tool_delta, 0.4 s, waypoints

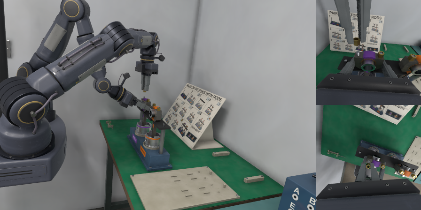R -41 209 1091, 0 100 0, 71 0 -71, 12. L -35 289 1061, 85 42 33, 36 0 -93, 74. Base. Camera 484, 3 25 97, 100 -10 0

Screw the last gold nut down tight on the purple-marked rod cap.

R499502504500500500488 L499500500500500500490
